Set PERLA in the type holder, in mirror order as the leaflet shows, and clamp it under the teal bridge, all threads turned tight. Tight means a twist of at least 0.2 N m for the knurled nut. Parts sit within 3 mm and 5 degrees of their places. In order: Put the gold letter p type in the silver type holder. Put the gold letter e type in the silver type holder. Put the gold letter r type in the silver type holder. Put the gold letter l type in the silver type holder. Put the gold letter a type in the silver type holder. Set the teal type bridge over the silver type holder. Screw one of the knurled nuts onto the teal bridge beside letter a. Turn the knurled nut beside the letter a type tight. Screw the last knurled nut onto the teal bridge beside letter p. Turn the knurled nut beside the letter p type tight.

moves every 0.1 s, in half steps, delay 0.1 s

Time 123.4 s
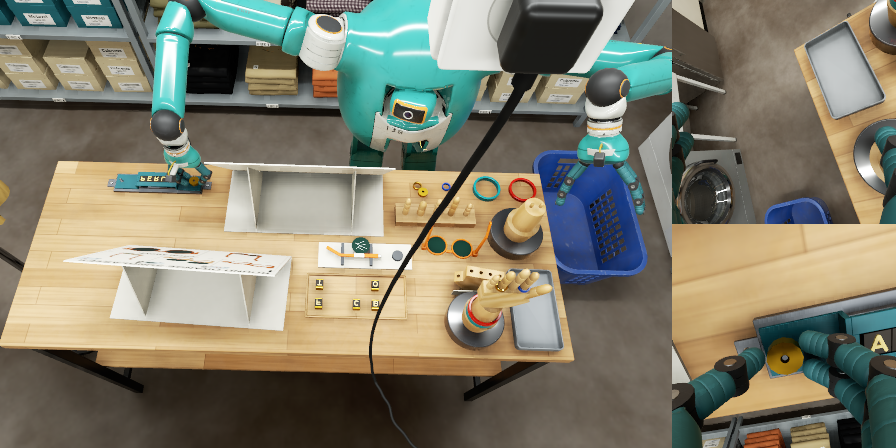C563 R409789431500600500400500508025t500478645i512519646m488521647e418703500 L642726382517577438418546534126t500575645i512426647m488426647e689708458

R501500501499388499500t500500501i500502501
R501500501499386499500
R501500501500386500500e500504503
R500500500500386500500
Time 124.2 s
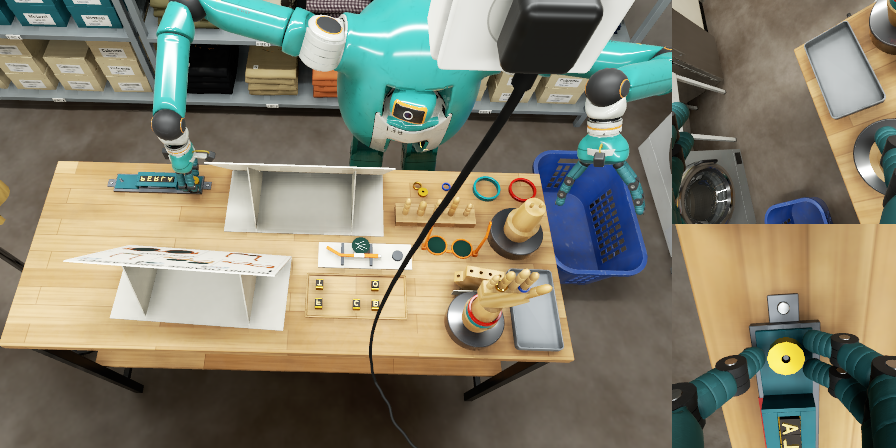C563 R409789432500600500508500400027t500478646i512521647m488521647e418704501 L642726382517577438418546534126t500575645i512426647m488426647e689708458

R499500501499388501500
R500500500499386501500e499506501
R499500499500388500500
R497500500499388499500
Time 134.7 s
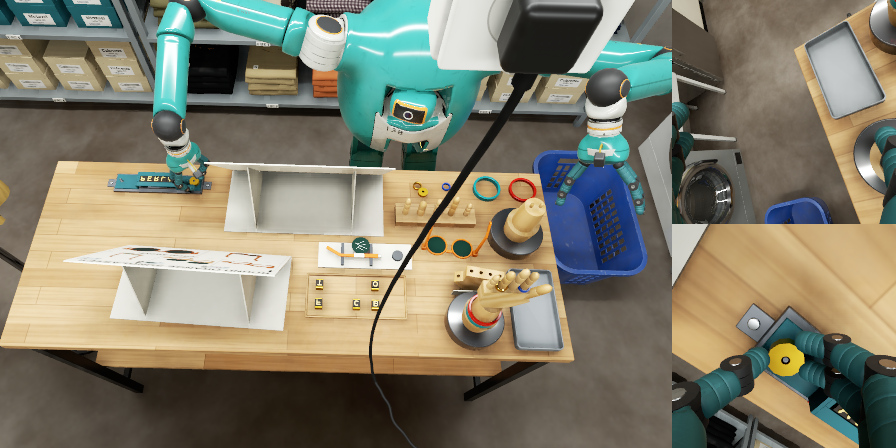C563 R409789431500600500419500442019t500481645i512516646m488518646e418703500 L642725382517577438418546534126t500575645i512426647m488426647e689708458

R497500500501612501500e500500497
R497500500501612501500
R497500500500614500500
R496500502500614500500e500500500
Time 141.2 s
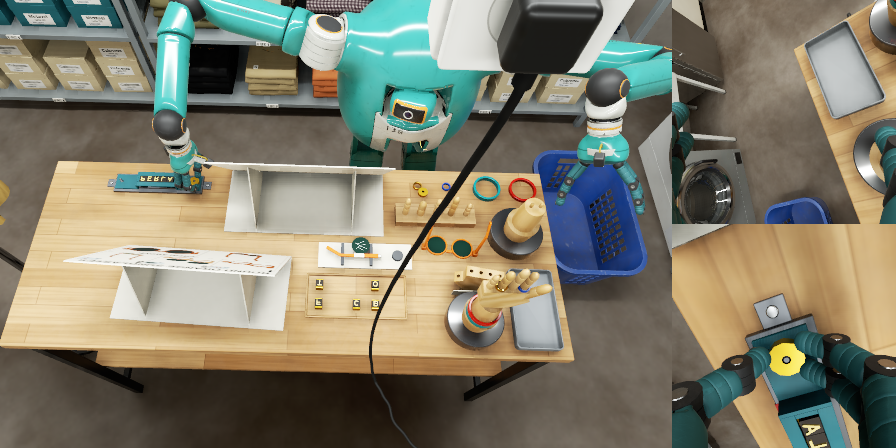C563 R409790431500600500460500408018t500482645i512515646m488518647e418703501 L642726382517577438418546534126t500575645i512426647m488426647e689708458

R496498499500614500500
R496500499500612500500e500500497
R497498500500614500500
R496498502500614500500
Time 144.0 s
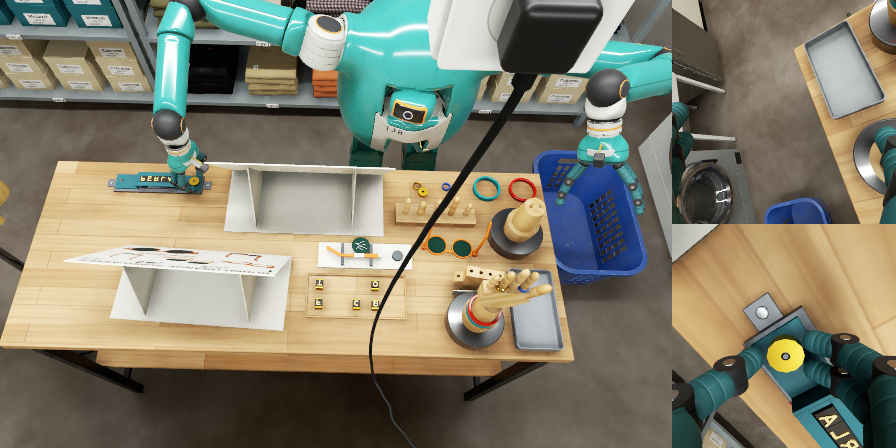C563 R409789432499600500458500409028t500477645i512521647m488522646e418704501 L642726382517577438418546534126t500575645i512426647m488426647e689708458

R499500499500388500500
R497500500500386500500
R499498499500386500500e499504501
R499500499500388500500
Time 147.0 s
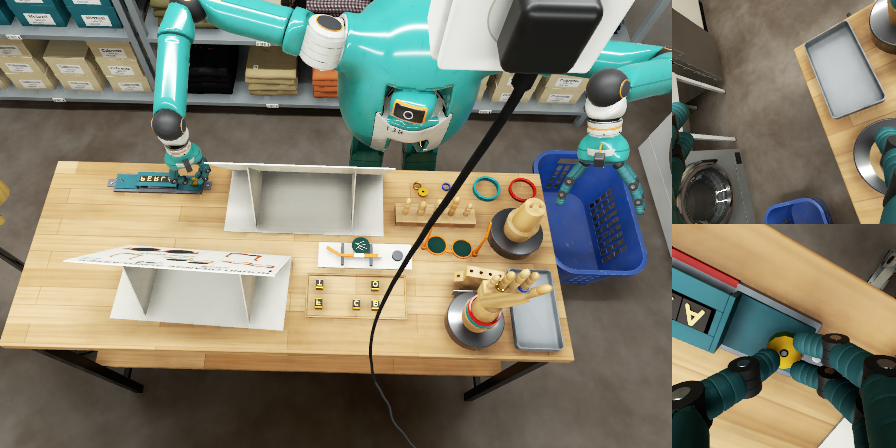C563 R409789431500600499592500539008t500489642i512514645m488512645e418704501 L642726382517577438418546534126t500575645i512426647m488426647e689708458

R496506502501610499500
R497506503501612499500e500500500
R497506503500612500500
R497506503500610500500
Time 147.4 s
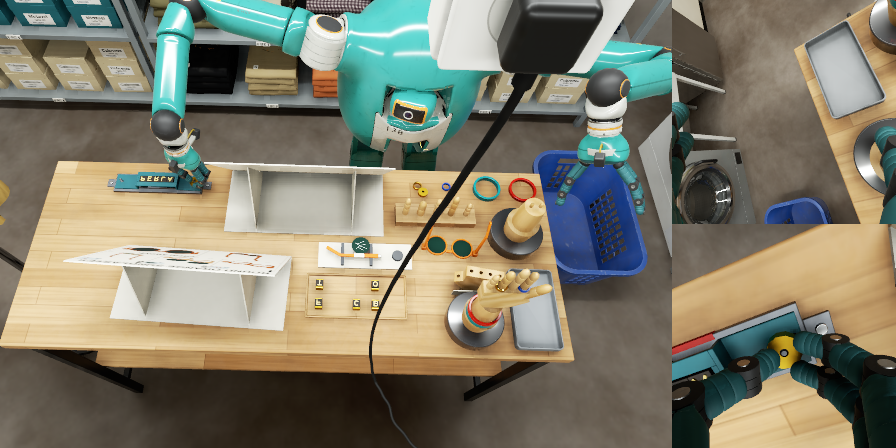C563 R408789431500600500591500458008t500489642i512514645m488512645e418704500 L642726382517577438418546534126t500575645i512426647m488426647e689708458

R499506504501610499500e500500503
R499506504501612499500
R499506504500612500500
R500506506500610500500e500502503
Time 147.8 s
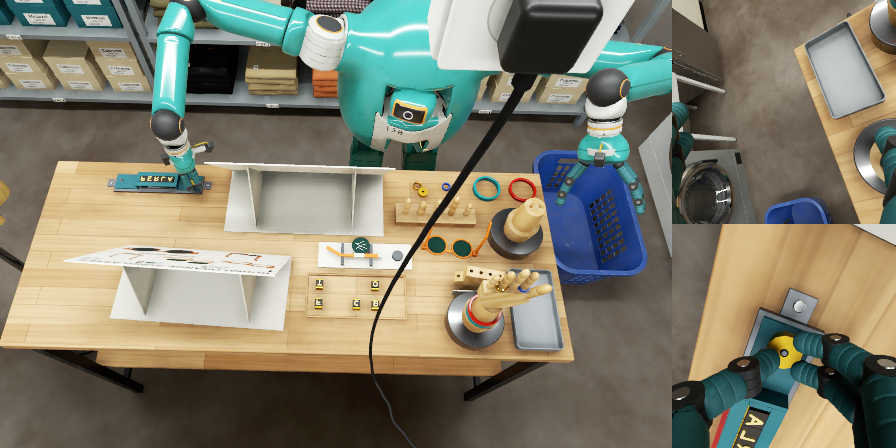C563 R408789431500600500530500405008t500489642i512515645m488512645e418704500 L642726382517577438418546534126t500575645i512426647m488426647e689708458

R502506504499610499500
R502506504499612499500
R502506504501612499500e500500500
R501506501501610499500
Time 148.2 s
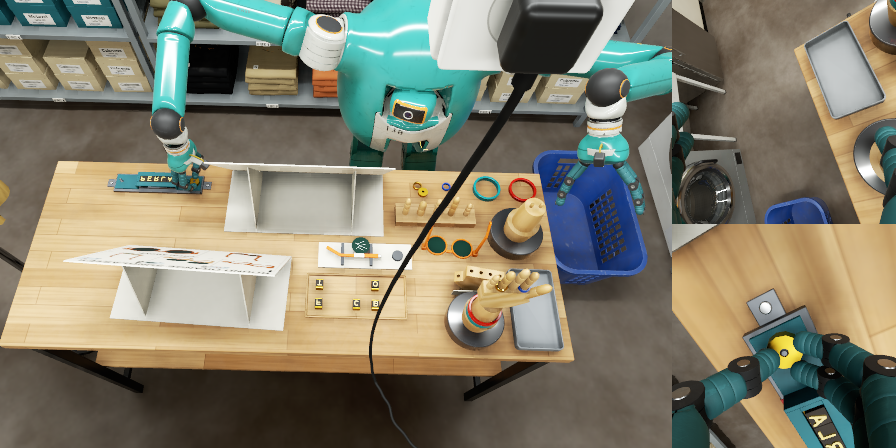C563 R408789432500600499450499414008t500489642i512515645m488512645e419703501 L642726382517577438418546534126t500575645i512426647m488426647e689708458

R501506501500610500500
R501506501500610500500e500500500
R501506501500612500500
R503506500500608500500
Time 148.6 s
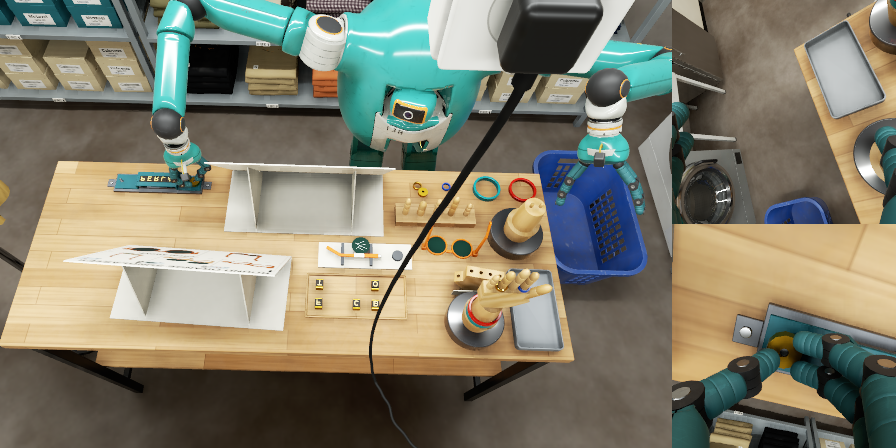C563 R409789432500600500402500479008t500488642i512514645m488512645e419703501 L642726382517577438418546534126t500575645i512426647m488426647e689708458

R503506500501592499500
R501504499501576499500e498504496
R500504500501570501500
R500506500500564500500
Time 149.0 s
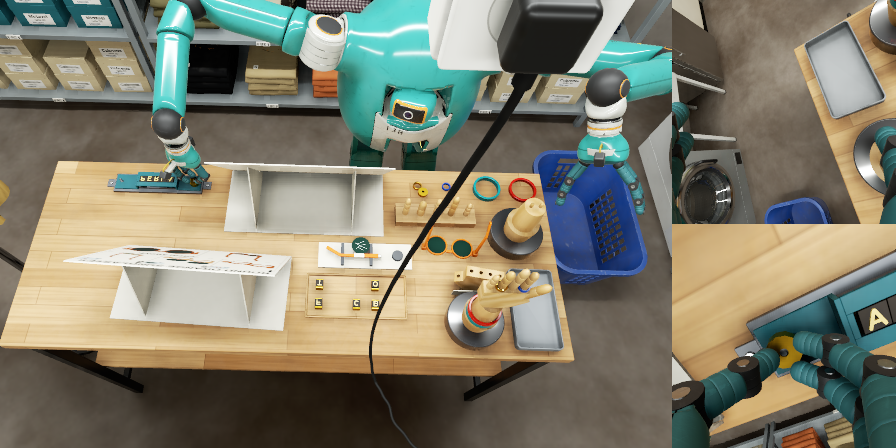C563 R409789432500600500411500546008t500488642i512514645m488512645e419703501 L642726382517577438418546534126t500575645i512426647m488426647e689708458

R500506500500540500500
hold
hold
hold
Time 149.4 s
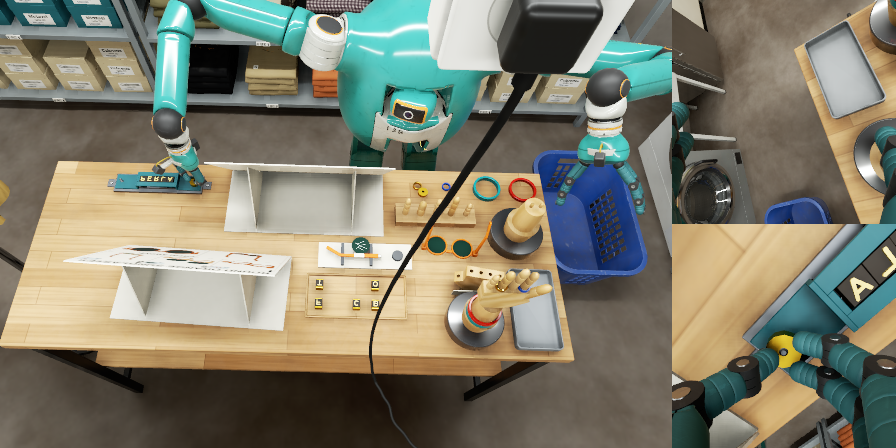C563 R409789432500600499429500570008t500488642i512514645m488511644e419703501 L642726382517577438418546534126t500575645i512426647m488426647e689708458

R500502500t500520489i500481492m500485493
R500500500500500500500t500507497i500493497m500497498
R500498500t500491502i500507501m500510502
Rt500485503i500512501m500515502
Rt500483503i500514502m500516502
R500498500t500487502i500509501m500509501
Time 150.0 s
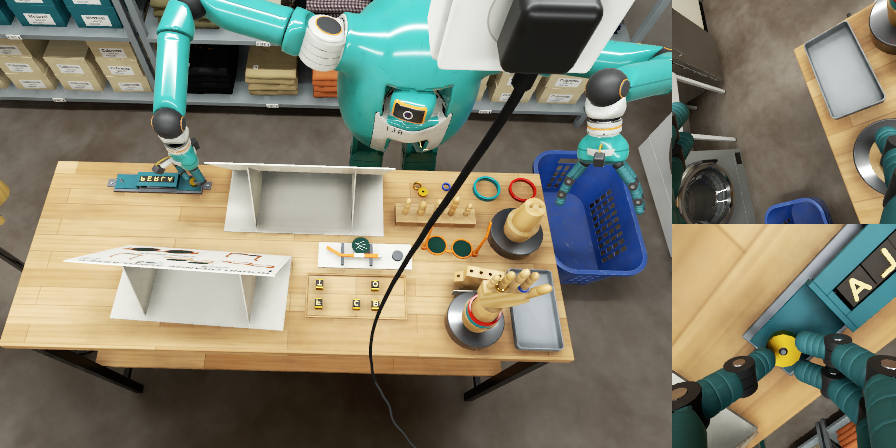C563 R409788432500600499429500570019t500482644i512518646m488518646e419703501 L642726382517577438418546534126t500575645i512426647m488426647e689708458

R500486500t500496500i500503500
R498472496t500501500
R493458483500494500500
R485446468500484500500
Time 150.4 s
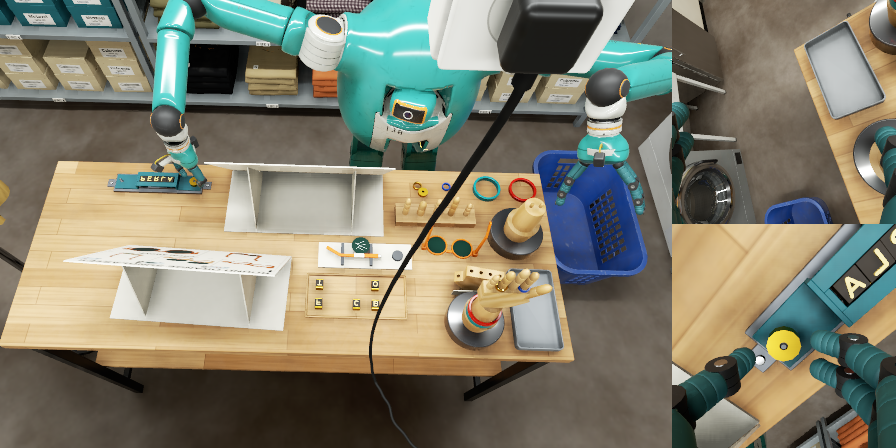C563 R409785431500600499429500570038t500471645i512526646m488526647e419703502 L642726382517577438418546534126t500575645i512426647m488426647e689708458

R475442440500464500500
R466442416500444500500
R460444400500428500500
R463446394500418500500
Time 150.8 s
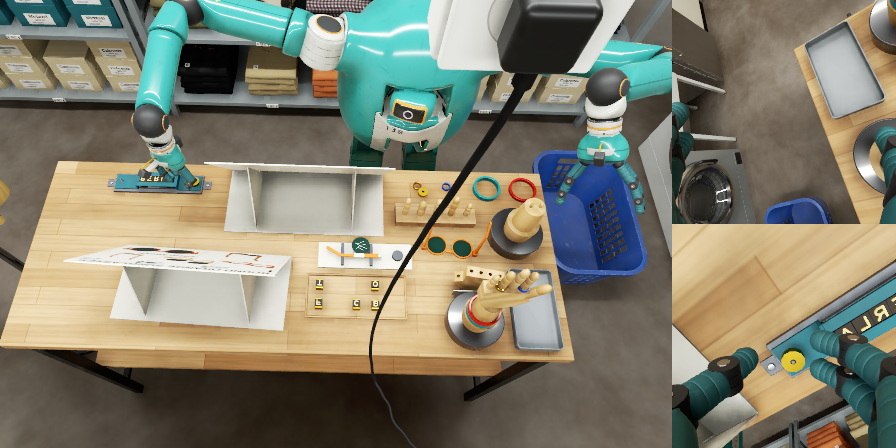C563 R404773419500600499413501549037t500473645i512526646m488526647e418700492 L642726382517577438418546534126t500575645i512426647m488426647e689708458

R474444391499412501500
R487446392499410501500
R515448393499410501500e532484389
R544452400499410501500e537480404
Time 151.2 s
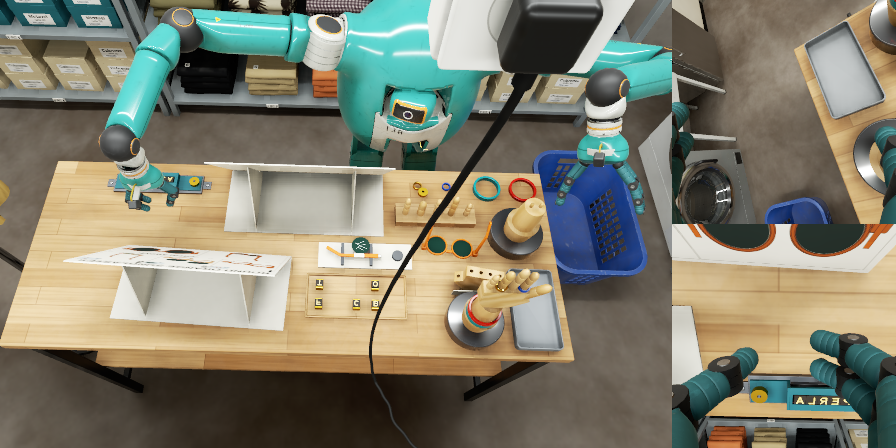C563 R399760395501600499401501486037t500473645i512526646m488526647e421697467 L642726382517577438418546534126t500575645i512426647m488426647e689708458

R575458416499410501500
R597472439500410503500
R612476458499410501500
R622486472500412500500
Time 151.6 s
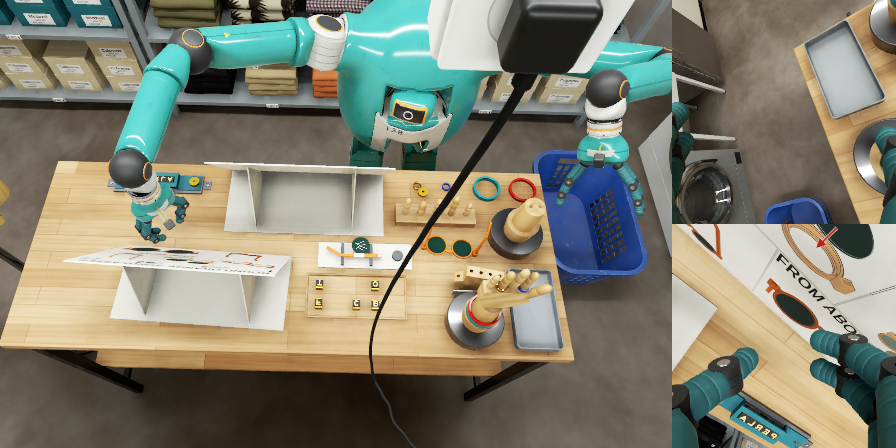C563 R414752377501600500432500427037t500473645i512526646m488526647e428694451 L642726382517577438418546534126t500575645i512426647m488426647e689708458

R622492483500414500500e515484484
R625496489499412499500e515486484
R626498492499410499500e517490478
R626500494500410500500e522490472
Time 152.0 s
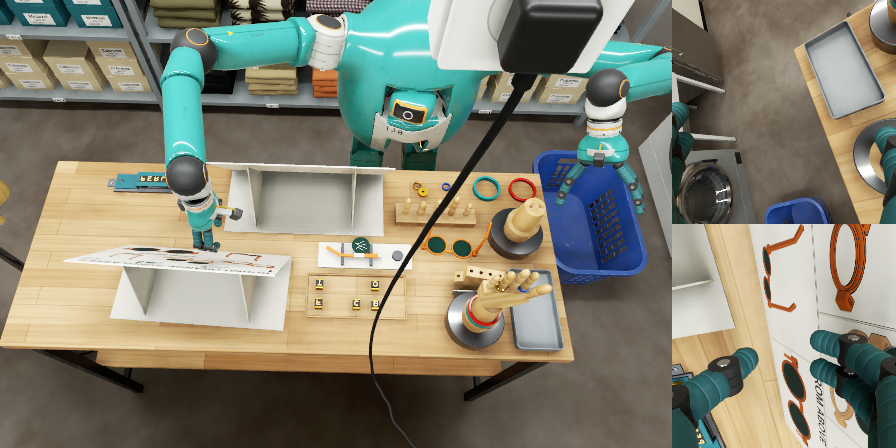C563 R442749373500600500494500400037t500473645i512526646m488526647e431691447 L642726382517577438418546534126t500575645i512426647m488426647e689708458

R626500497501412499500e528490466
R626500497501412499500e533492460
R624498496499412499500e539490457
R624498496499412499500
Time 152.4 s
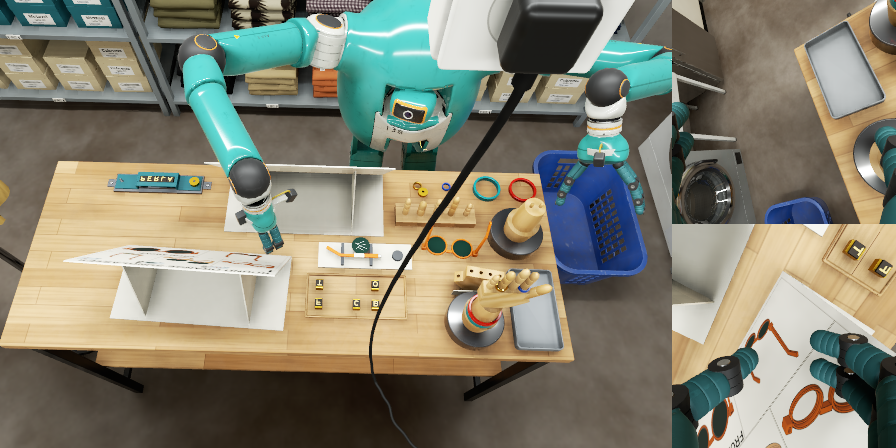C563 R470749372500600500559500419037t500473645i512526646m488526647e438689440 L642726382517577438418546534126t500575645i512426647m488426647e689708458

R626496497501412499500
R626496497501412499500
R627496499500412500500e565496448
R626496500500412500500e571496451
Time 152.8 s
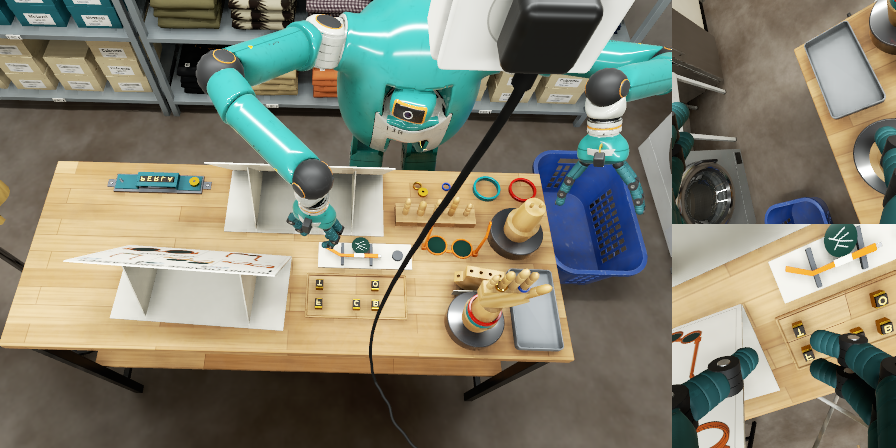C563 R498748371500600500597500474037t500473645i512526646m488526647e449688428 L642726382517577438418546534126t500575645i512426647m488426647e689708458

R626494506499418499500e577496453
R624492509499428499500e577498459
R624490514499446499500e583498464
R623494521500466500500e586496470
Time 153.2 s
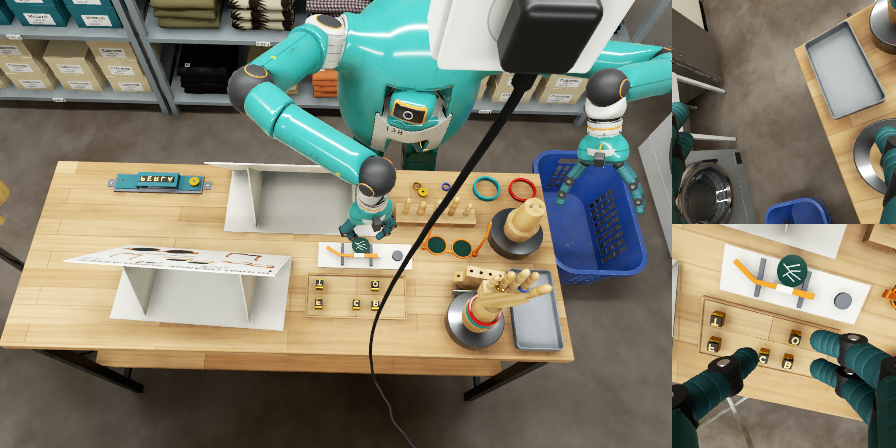C563 R526747373500600500594500535037t500473645i512526646m488526647e466687418 L642726382517577438418546534126t500575645i512426647m488426647e689708458

R621490533e585488480
R612496549e577490486
R599490572499500499500e561482498
R580498593e544478505
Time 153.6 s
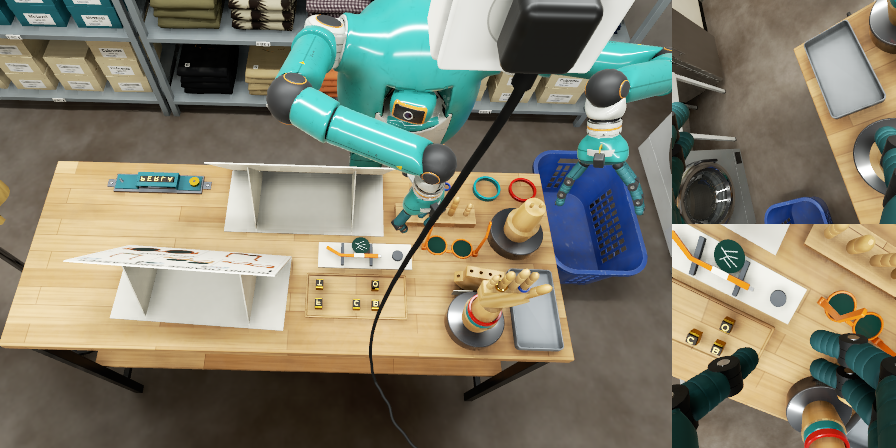C563 R552745380499600500587501549037t500473645i512526646m488526647e485685413 L642726382517577438418546534126t500575645i512426647m488426647e689708458

R554508607e525478509
R533518616e510480509
R516532617501500499500e505486507
R505554609e506498500
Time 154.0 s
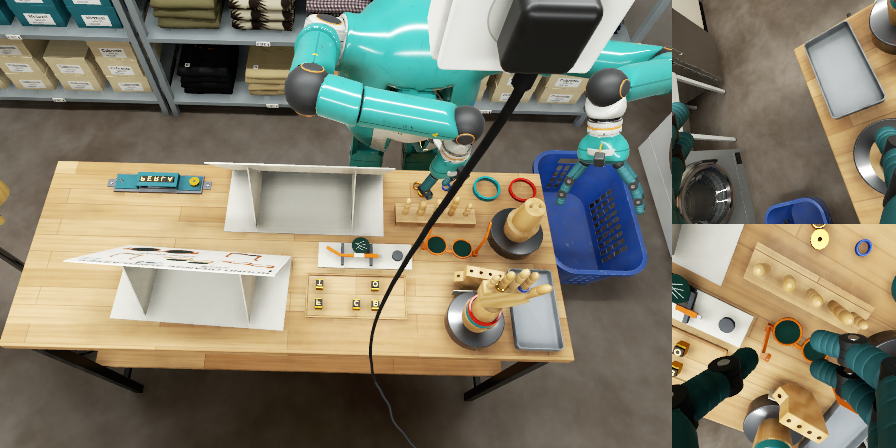C563 R565747404500600499587501549037t500473645i512526646m488526647e492680415 L642726382517577438418546534126t500575645i512426647m488426647e689708458

R501576589e514510494
R498592568
R497594546
R498574523
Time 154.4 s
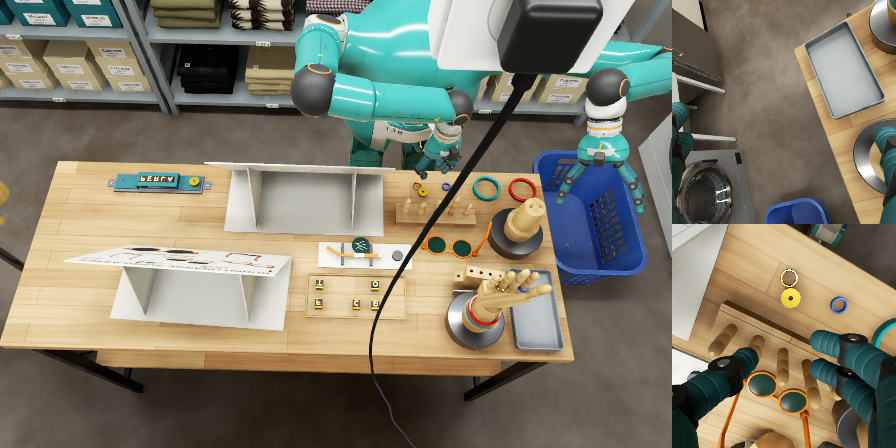C563 R566763424500600499587501549037t500473645i512526646m488526647e495682414 L642726382517577438418546534126t500575645i512426647m488426647e689708458

R499534507
hold
hold
hold
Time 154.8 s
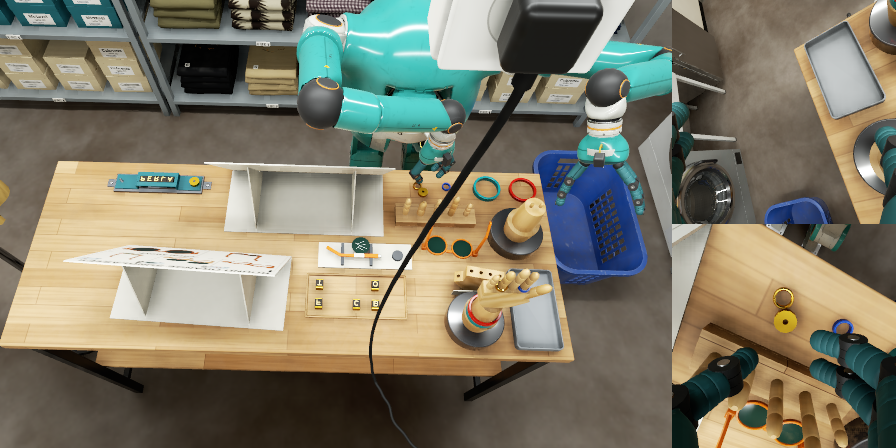C563 R565772427500600499587500549037t500473645i512526646m488526647e497687412 L642726382517577438418546534126t500575645i512426647m488426647e689708458

Re502492504
Re508474512
Re517460520
Re520452526
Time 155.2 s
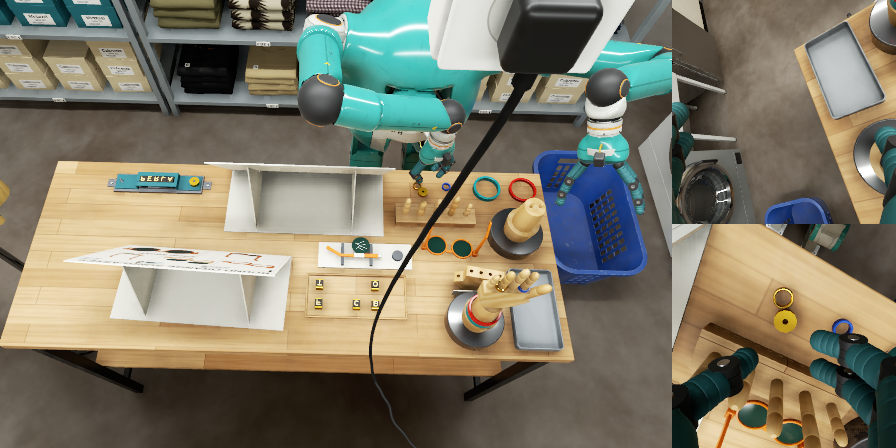C563 R565772427500600500587500549037t500473645i512526646m488526647e498684413 L642726382517577438418546534126t500575645i512426647m488426647e689708458

Re524450530
Re520464523
hold
hold
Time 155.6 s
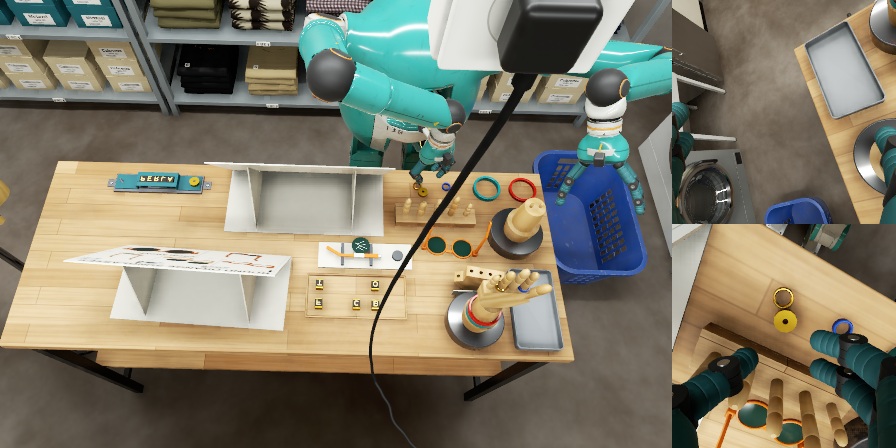C563 R565772427500600499587500549037t500473645i512526646m488526647e502674418 L642726382517577438418546534126t500575645i512426647m488426647e689708458

R499500499
hold
R500500500
R501502501500496500500
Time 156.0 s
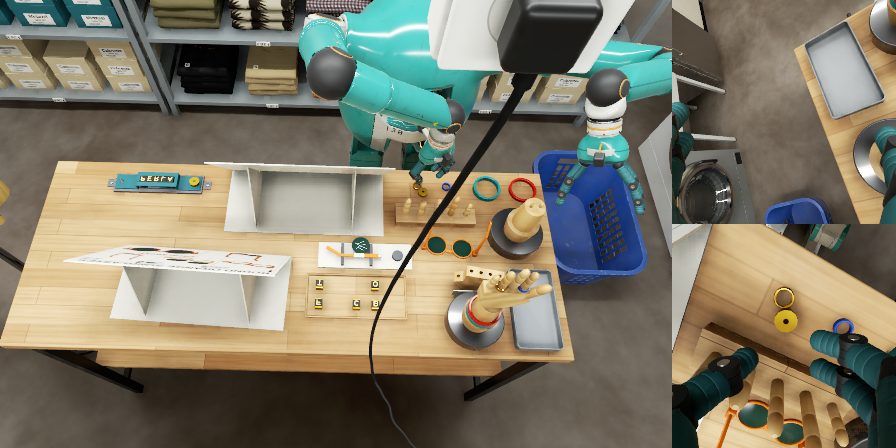C563 R565772427500600500587500549037t500473645i512526646m488526647e502674418 L642726382517577438418546534126t500575645i512426647m488426647e689708458

R500506503500486500500
R500514503501480501500
R500524503501478501500
R500532503500482500500
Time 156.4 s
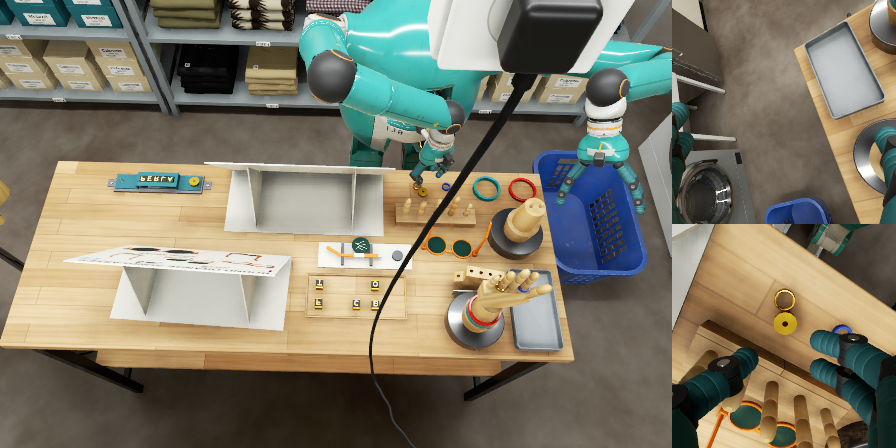C563 R565774427500600500582500557037t500473645i512526646m488526647e502676417 L642726382517577438418546534126t500575645i512426647m488426647e689708458

R500538503500490500500e515516492
R499540501e517516493
R500538500e515518492
R500534500e512518492
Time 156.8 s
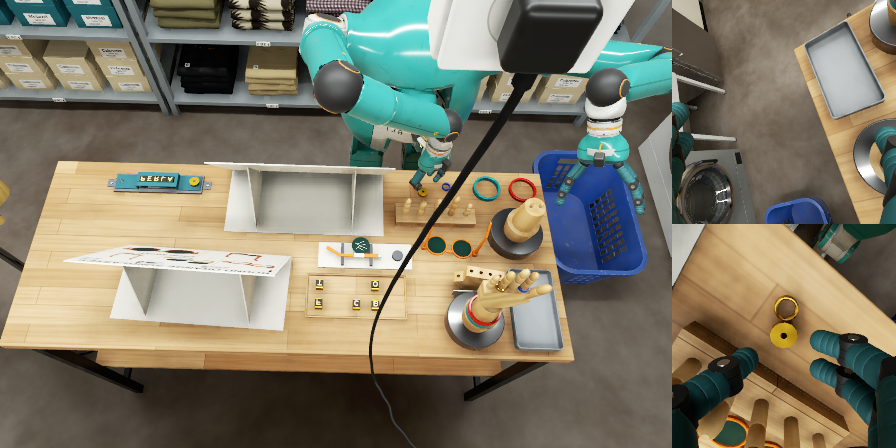C563 R565782428499600500577500564037t500473645i512526646m488526647e505680415 L642726382517577438418546534126t500575645i512426647m488426647e689708458

R500526500e508514494
R500516500e505506497
hold
R500502500
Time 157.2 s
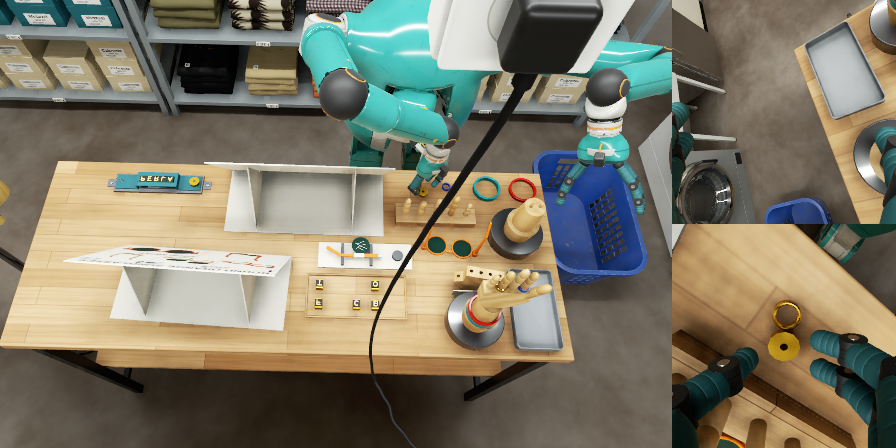C563 R565788428499600500577500564037t500473645i512526646m488526647e508683414 L642726382517577438418546534126t500575645i512426647m488426647e689708458

hold
hold
R500502500
R500506497
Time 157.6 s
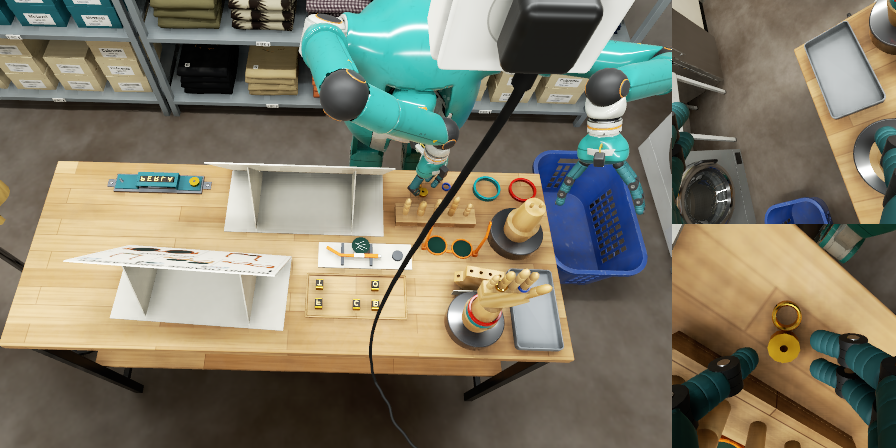C563 R565788428499600500577500564037t500473645i512526646m488526647e508683414 L642726382517577438418546534126t500575645i512426647m488426647e689708458

R500510497500500497500
R500512500
R500512500
R500510500
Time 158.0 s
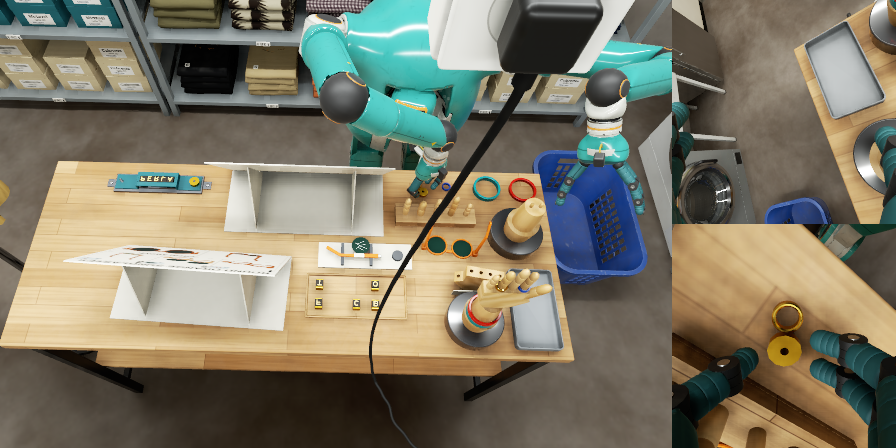C563 R565790427501600500577499564037t500473645i512526646m488526647e508685413 L642726382517577438418546534126t500575645i512426647m488426647e689708458

R500510500
R500510500
R500508500
R500508500
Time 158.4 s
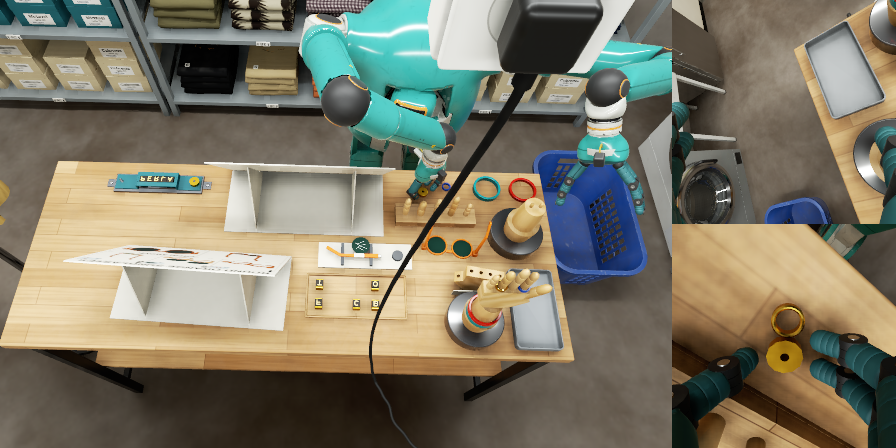C563 R565792427501600500577499564037t500473645i512526646m488526647e509686413 L642726382517577438418546534126t500575645i512426647m488426647e689708458

R500506500
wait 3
R500502500
R500504500
hold
hold
R500502500t500506500i500495500m500494500
R500500500m500495500
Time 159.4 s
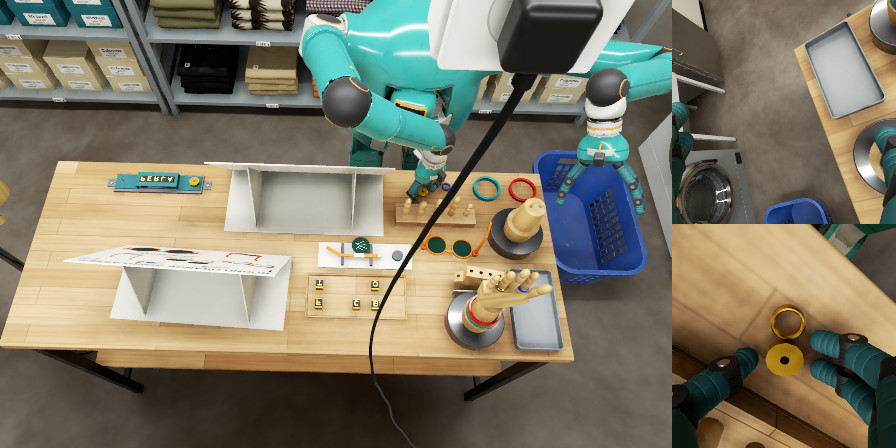C563 R565793427501600500577500564037t500473645i512526646m488526647e509687413 L642726382517577438418546534126t500575645i512426647m488426647e689708458

Rt500504499i500498500m500497499
Rt500507498i500495499m500495499
Rt500506498i500495499m500495499
R500498500
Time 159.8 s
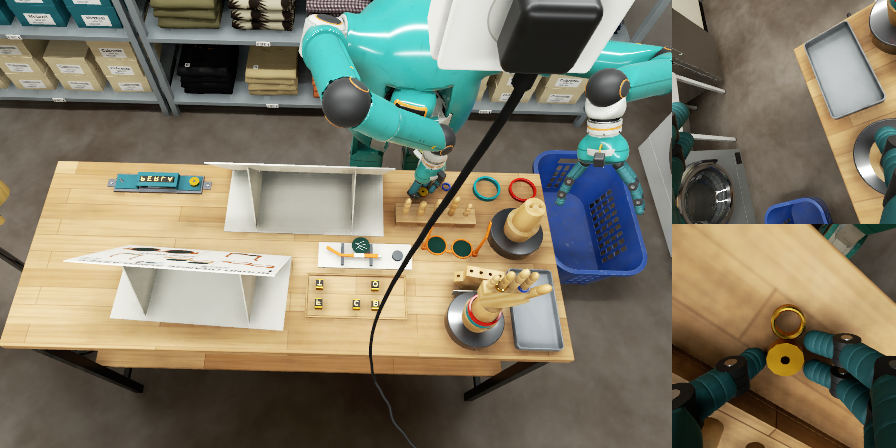C563 R565793427501600500577500564024t500480644i512521646m488521646e509687413 L642726382517577438418546534126t500575645i512426647m488426647e689708458

hold
R500496500t500500501i500500501m500498500
R500484500t500501500
R500470500i500499500
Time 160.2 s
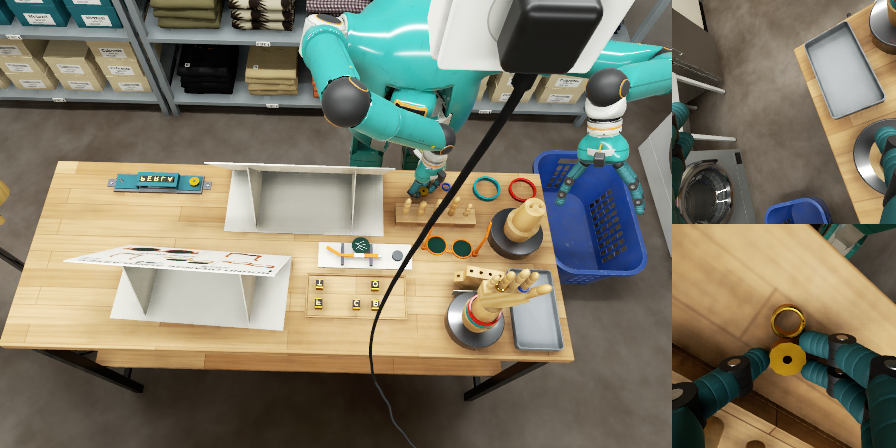C563 R565792427501600500577499564021t500481645i512519646m488519646e509687413 L642726382517577438418546534126t500575645i512426647m488426647e689708458

R500450500e482466514
R500428497t500502500e473456519
R501406490e462452522
R499394483500500500500m500497500e455454524
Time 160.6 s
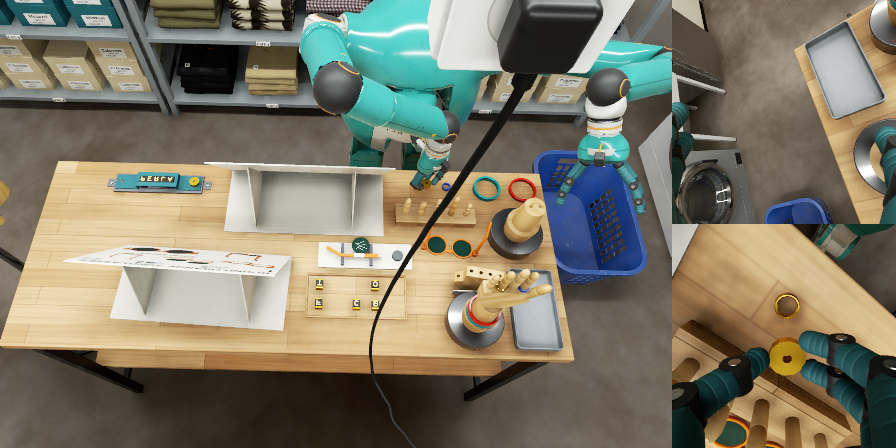C563 R565779427501600500577499564021t500481645i512519646m488519646e505680415 L642726382517577438418546534126t500575645i512426647m488426647e689708458

R501388469t500503499i500498499m500497499e455460524
R500392452t500504499m500496499e461472519
R500408428e472486510
R499428408t500505499i500498500m500496499e483500501
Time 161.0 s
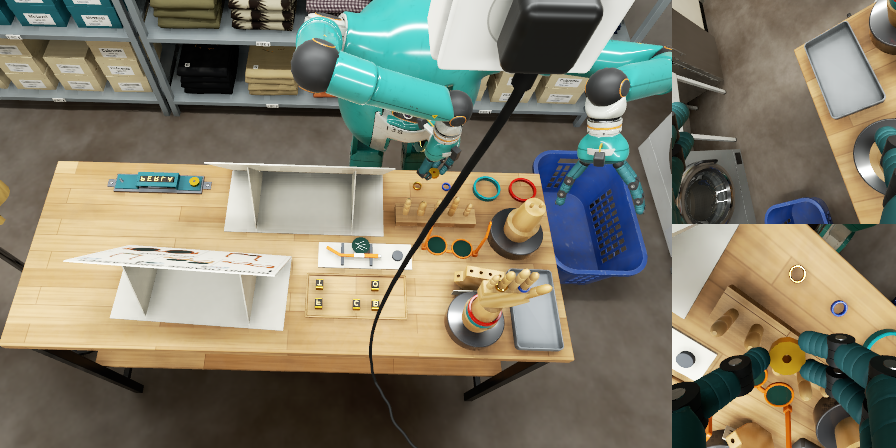C563 R565755418501600500577499564020t500482645i512518646m488519646e495671420 L642726382517577438418546534126t500575645i512426647m488426647e689708458

R493450394e491512492
R485468388t500505498i500496499m500495498e492520488
R464488390t500505498m500494498e488530481
R446492395i500496499e472524489
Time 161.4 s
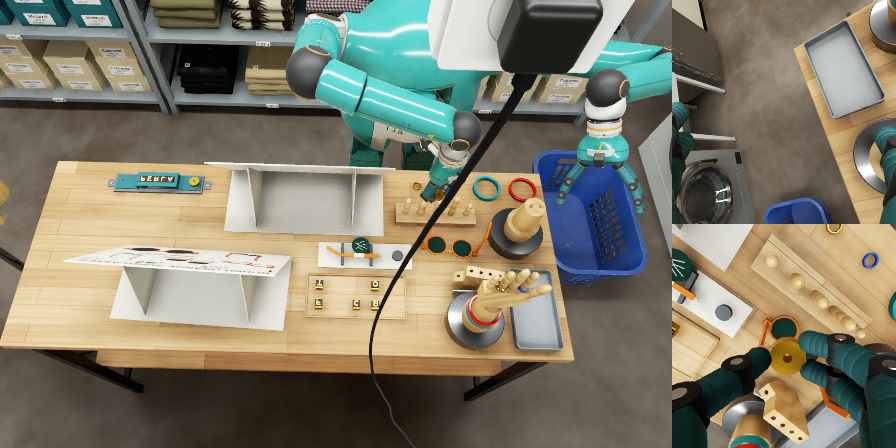C563 R563745395501600500577499564019t500482645i512518646m488519646e492674419 L642726382517577438418546534126t500575645i512426647m488426647e689708458

R421504414e456522493
R404506433e438518501
R392508452499502499500e425514508
R385510467500504500500e417512517
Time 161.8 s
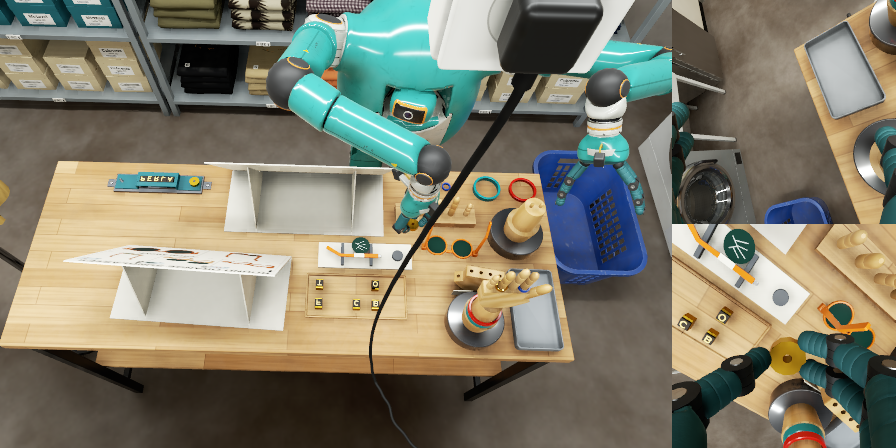C563 R545746377501600500577499563019t500482645i512518646m488518646e483679417 L642726382517577438418546534126t500575645i512426647m488426647e689708458

R381510480499508501500e416510525
R380508487499508501500e418508532
R379506491500508500500e421506537
R381508495501510501500e427512537
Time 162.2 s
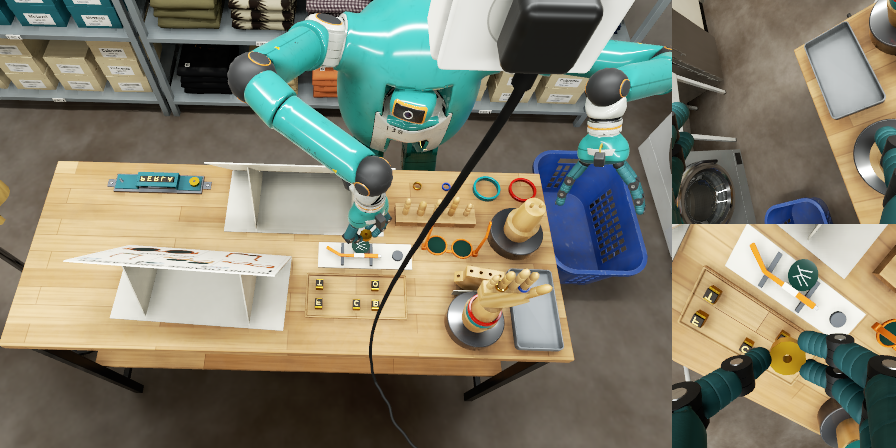C563 R518748372501600500581499559019t500482645i512518646m488518646e465681422 L642726382517577438418546534126t500575645i512426647m488426647e689708458

R381506498500510500500e430510542
R381504501500508500500
R380504503501508501500
R380502503499510501500
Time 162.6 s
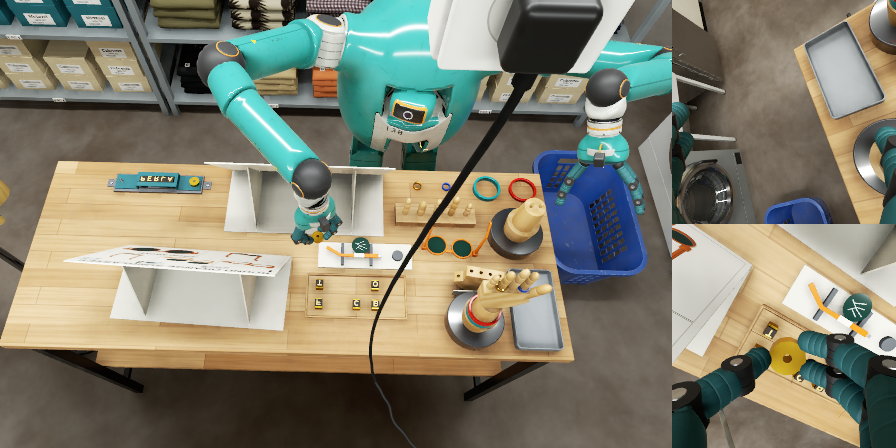C563 R491749372501600500584499554019t500482645i512518646m488518646e448684431 L642726382517577438418546534126t500575645i512426647m488426647e689708458

R380504503499510501500e452514545
R381504504501508501500e463510539
R380502503501508501500e468510536
R380502503500508500500e471514533
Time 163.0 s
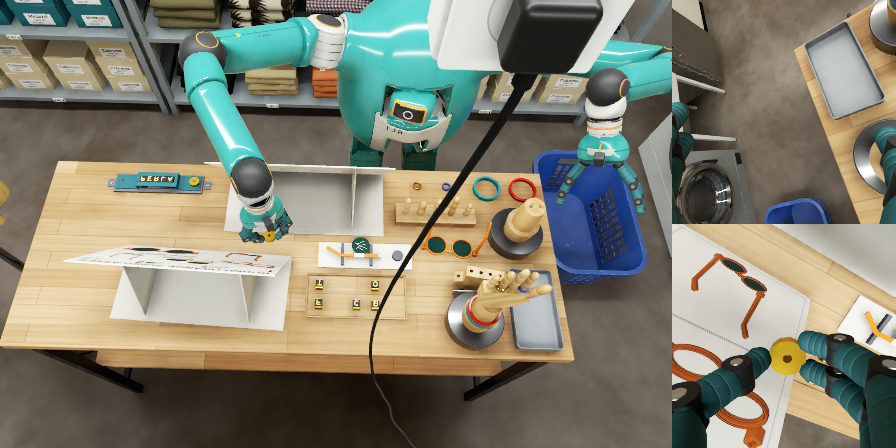C563 R464750372501600500588499548019t500482645i512518646m488518646e437687441 L642726382517577438418546534126t500575645i512426647m488426647e689708458

R380498503499510501500e475514528
R379502507499510501500e479514521
R380508508501508501500e484516518
R380502511500508500500e487512515
